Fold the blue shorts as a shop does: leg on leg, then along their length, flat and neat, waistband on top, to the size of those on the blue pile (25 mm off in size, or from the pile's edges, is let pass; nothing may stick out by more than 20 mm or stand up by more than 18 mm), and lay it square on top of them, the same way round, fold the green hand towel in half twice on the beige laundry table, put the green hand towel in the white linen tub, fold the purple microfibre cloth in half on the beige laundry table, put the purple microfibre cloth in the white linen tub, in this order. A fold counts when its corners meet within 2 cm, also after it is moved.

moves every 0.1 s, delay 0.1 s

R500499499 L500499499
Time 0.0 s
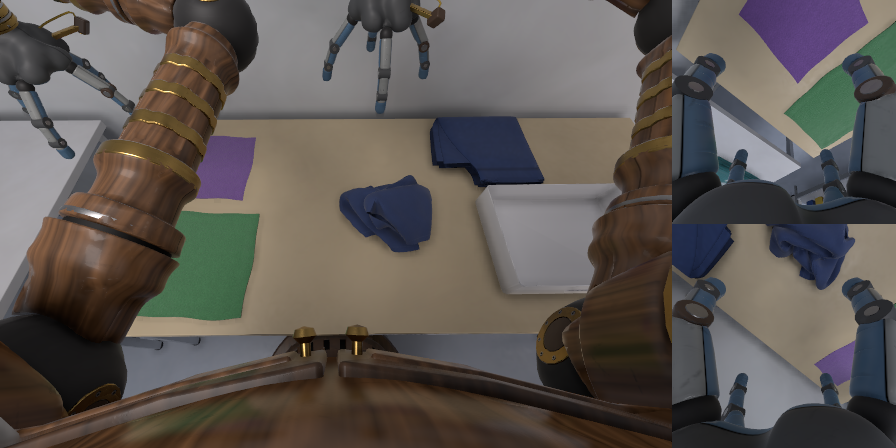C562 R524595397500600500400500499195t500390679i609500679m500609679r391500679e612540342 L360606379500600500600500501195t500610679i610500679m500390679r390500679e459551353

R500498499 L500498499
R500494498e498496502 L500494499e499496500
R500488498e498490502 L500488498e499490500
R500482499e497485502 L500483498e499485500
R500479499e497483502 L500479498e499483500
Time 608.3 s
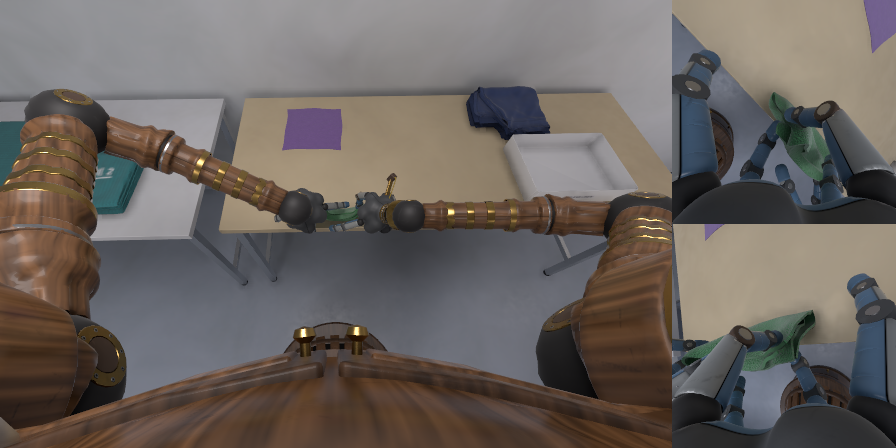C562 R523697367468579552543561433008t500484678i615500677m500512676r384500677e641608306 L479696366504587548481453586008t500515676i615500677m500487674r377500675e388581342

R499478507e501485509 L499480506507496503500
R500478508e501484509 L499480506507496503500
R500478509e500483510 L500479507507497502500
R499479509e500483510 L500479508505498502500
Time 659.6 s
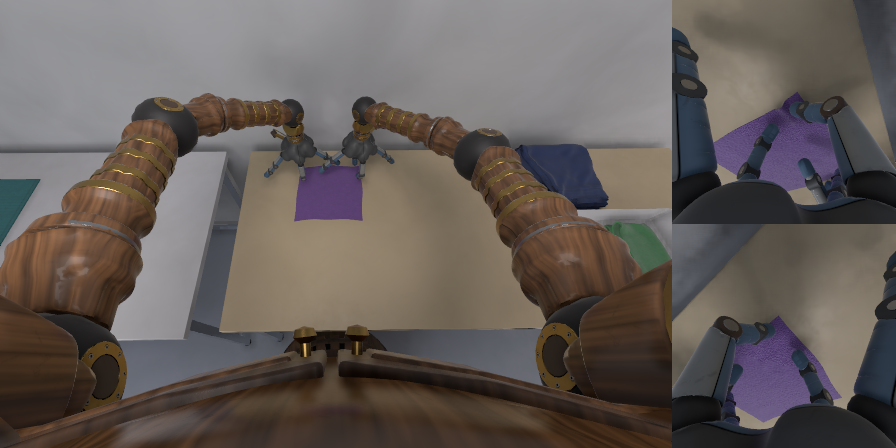C562 R524717428498600500516501401039t500470677i645500658m500529677r355500658e577608345 L468717425502600499483502598032t500526679i641500662m500474678r354500658e420591350

R500500497t500505498i497500502m500492497r503500502 L500501501t500504500i503500497
R500502498t500494503i503500497m500509504r497500497 L500502500i503500497
R501503499 L500503499i503500497
R500504498 L500504498i503500497
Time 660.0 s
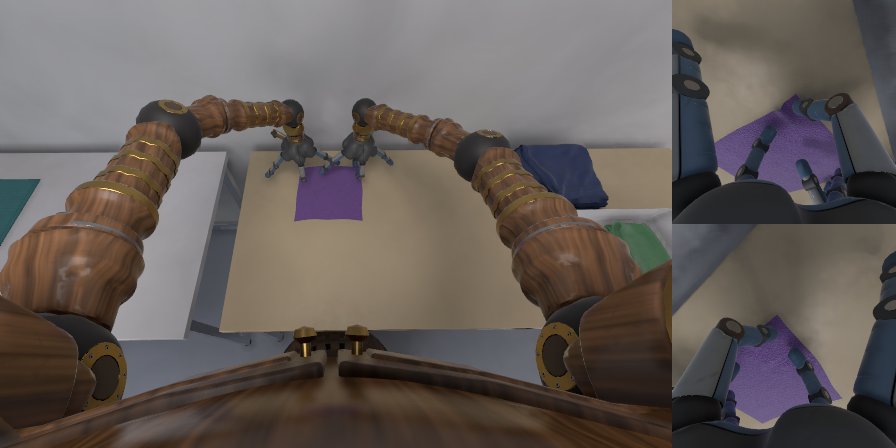C562 R524718428498600500516501401033t500472677i643500659m500526677r357500659e578608345 L468718426502600499483502598041t500531679i639500664m500470678r354500658e421592349

R500504498i502500499r498500499 L500504498
R500503498 L500503498i505500496
R500502498 L500503498i506500495
Li506500495
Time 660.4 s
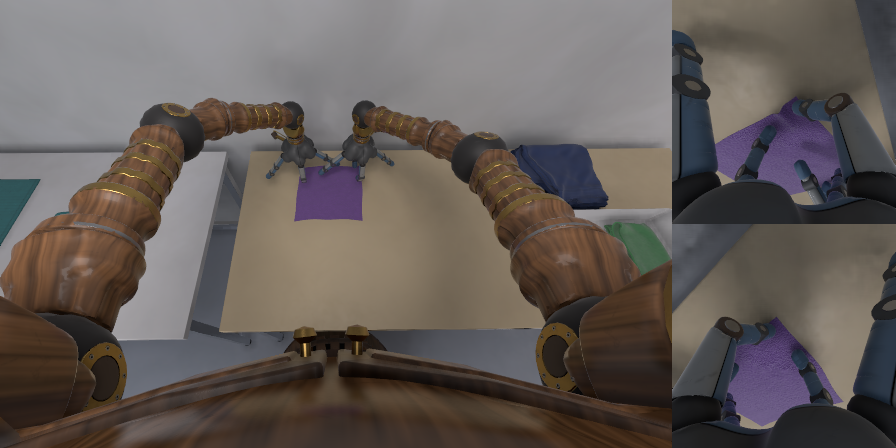C562 R524720428498600500516501401041t500470678i647500657m500530678r353500657e577609344 L468720427502600499482501598041t500530678i638500664m500469678r354500658e422594349

Li505500496
Rm500501501 Li505500496m500500501
Lt500502502i505500496
Rt500499501
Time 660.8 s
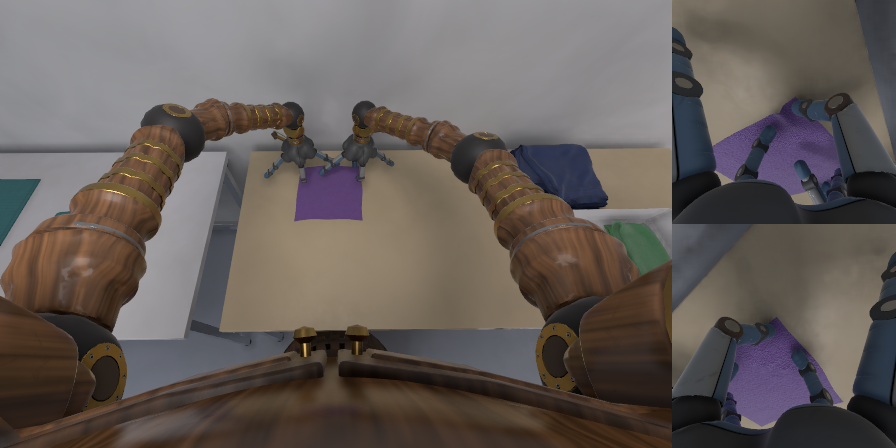C562 R524720428498600500516501401041t500470678i646500657m500530678r354500657e576610345 L468720427502600499482501598040t500529678i644500660m500470678r354500658e422594349

R500502498501500500500 Lt500503502
R499502498502500500500t500501501m500499501 Lt500501501
R500502497t500504498i499500501m500494498r501500501 L500503496t500496498i498500501m500507497r501500501
R500502497501500501500t500510495i495500504m500486494r505500504 L500503495t500491496i494500505m500513494r505500504
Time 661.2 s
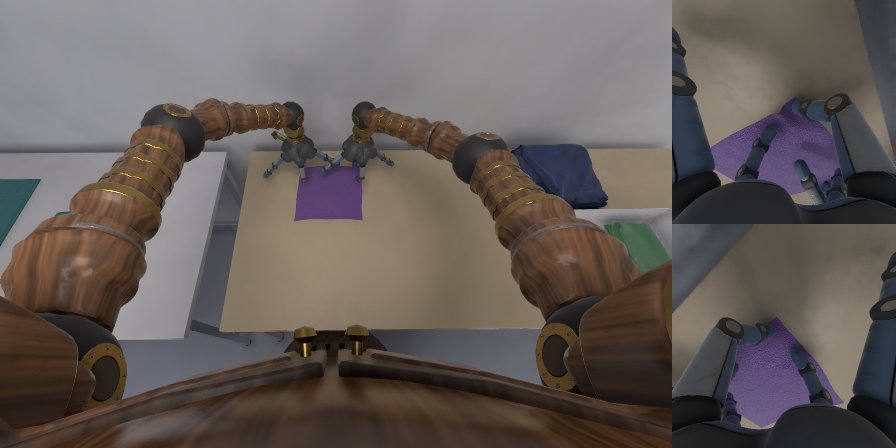C562 R523720428498600502516502401038t500470679i646500657m500529678r354500657e577610345 L468720427502600499482501598040t500529679i646500658m500470679r354500658e422594350

R500501497t500514493i492500507m500481491r509500507 L500502495t500488494i492500506m500519490r508500507
R501500496i492500506m500486493r508500506 L501500495t500491496i492500506r508500506
R500498496i492500506r508500506 Li492500506m500509496r508500506
R500498495t500500501i492500506m500500501r508500506 L500498496i492500505r508500506
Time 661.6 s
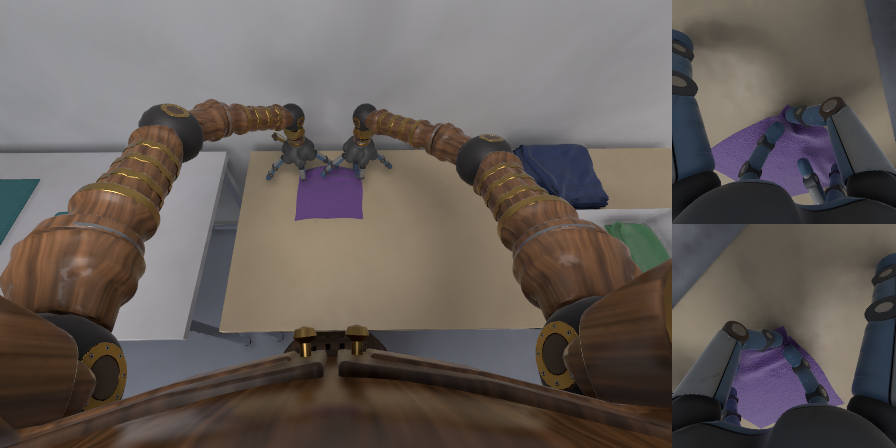C562 R524721426497600502516503401006t500484672i637500665m500511670r363500664e579610343 L468721425502600499483502598008t500516672i637500665m500489669r363500665e422594349

R501498496t500489507i510500492m500514510r490500492 L500498496t500498500i492500505r508500505
R501499496t500493506m500511509 L500499496t500498500i492500505m500502500r508500505
Rm500508505r490500492 L501499496t500497500i492500505m500503500r507500504
R501500496t500507498i501500499m500495498r501500500 L501499496t500498501i491500505m500501502r508500505
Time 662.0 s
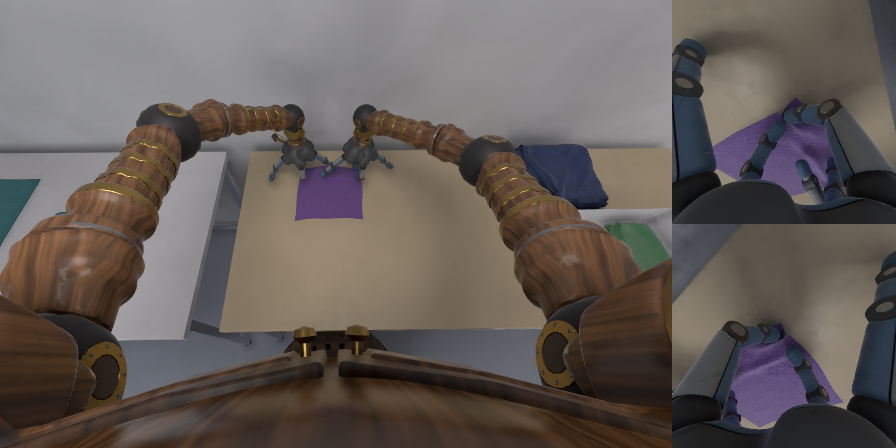C562 R524720426497600503516503401021t500477678i644500659m500518676r356500659e581610343 L468721424502600499483502598003t500514672i627500671m500492669r373500671e421594349

Rt500513495i495500504m500486493r506500505 L500499497t500505507i520500486m500485510r482500487
R500500496t500513494i491500507m500483491r508500506 L500499497t500504506i523500484m500489509r478500484
R500499496i492500506m500489494r508500506 L500499496t500503504r482500486
R501499496i492500506m500493496r508500506 L500500495t500497501i504500496m500503499r495500496
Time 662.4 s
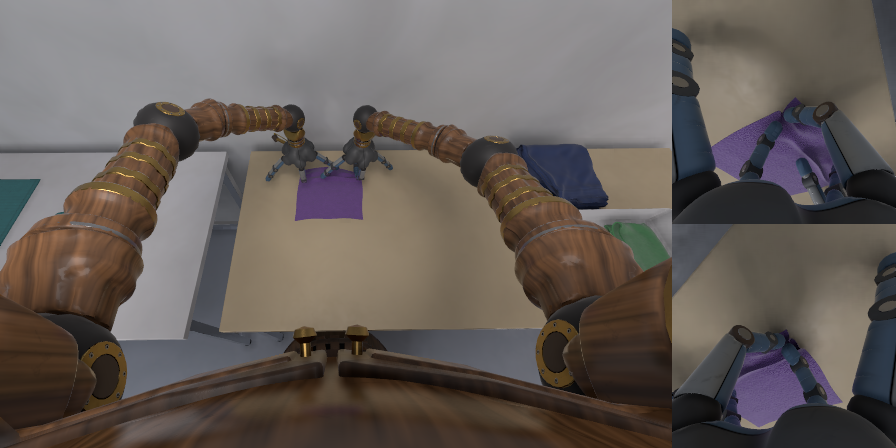C562 R524720425497600503516503401000t500488674i638500664m500508672r362500664e582611343 L468720423502600499482501598011t500514677i642500661m500483677r358500661e420593349

R500499497i492500505r508500505e495498502 L500501496t500491497i494500505m500511494r503500502
R500499497t500505497i492500505r508500505 L500501496t500487493i492500506m500518489r508500506
R500498497i492500505r508500505 L501500496i492500506r508500506
R501498496i492500505r508500505 Li492500506m500509495r508500506
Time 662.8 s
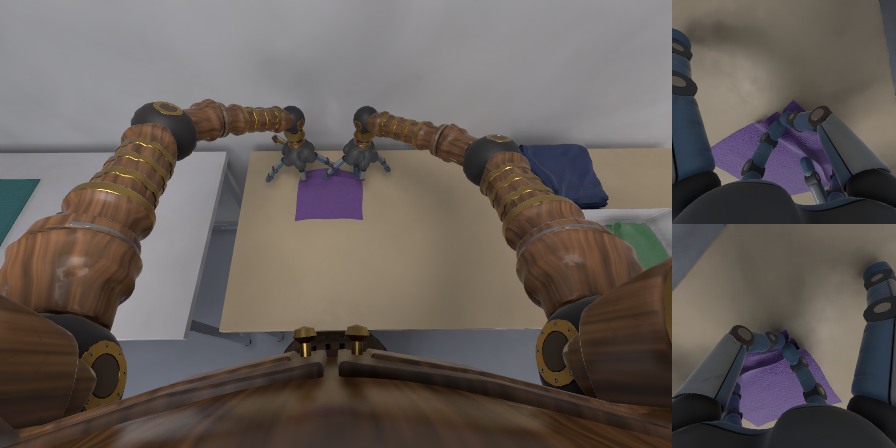C562 R524720424497600502516503401000t500488674i629500670m500508672r372500671e583610343 L469721422502600499483502598000t500506674i638500664m500492673r361500663e419593349

R501498496i491500505r509500505 L500498497t500494497i492500505r508500505
L500498496i492500505r508500505
R500499497i495500502r505500502 L501498496i492500505r508500505
R500498497i496500502r503500501 L501498497t500493496i492500505m500510494r508500505
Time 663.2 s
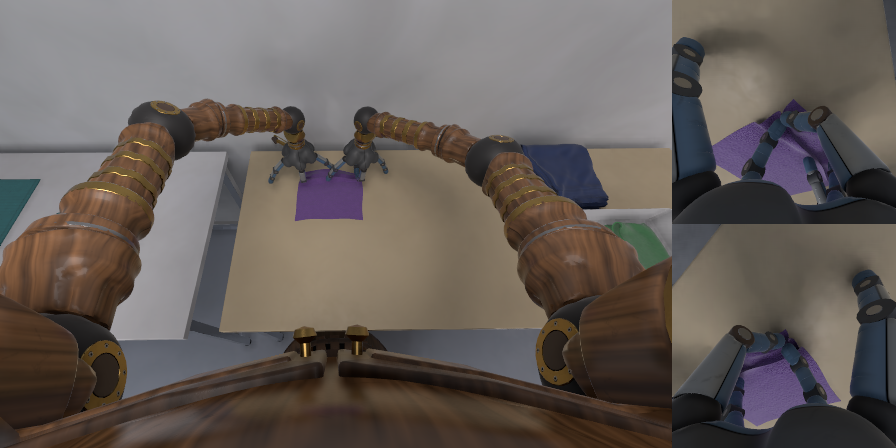C562 R524720423497600503516503401000t500488674i620500676m500508672r381500676e584610342 L469720421502600499483502598000t500506675i629500670m500492673r371500669e418592349

R500498497i497500501r503500501 Li492500504r508500505
L500498499i491500504r509500504
Li493500503r507500503
Lr505500502
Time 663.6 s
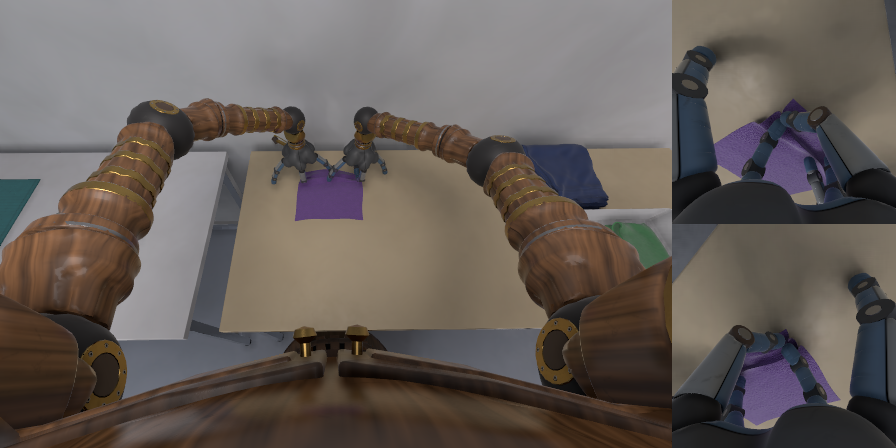C562 R524720422497600502516503401000t500488674i616500677m500508672r384500677e585610342 L469720421502600499483502598000t500506675i618500675m500492673r381500675e418592349

hold
Li499500501
hold
R500497499 L500497498e506501501
R500496499 L500496499e506499501
R500494499 L500494499
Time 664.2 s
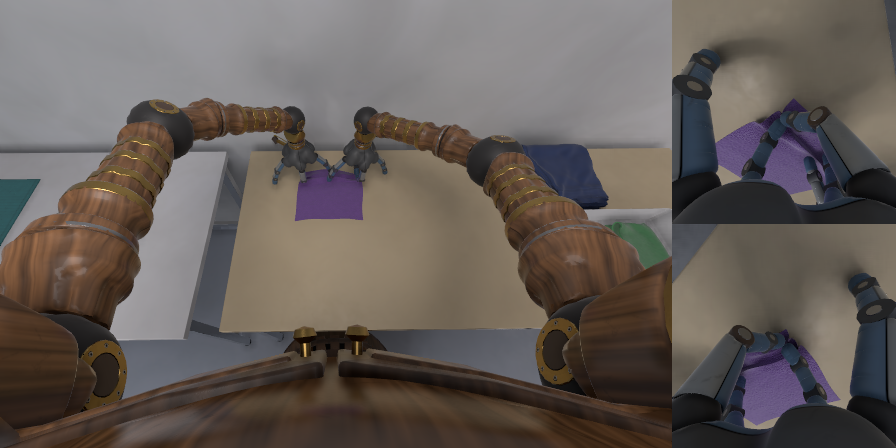C562 R524720422497600502516503401000t500488674i616500677m500508672r385500677e585610342 L469720421502600499482502598000t500506675i615500677m500492673r384500677e418591349

R500493498 L500494498
R500492499 L500493498
R500493499 L500492498t500502504i531500480m500495506r470500481
R500493499 L499493499
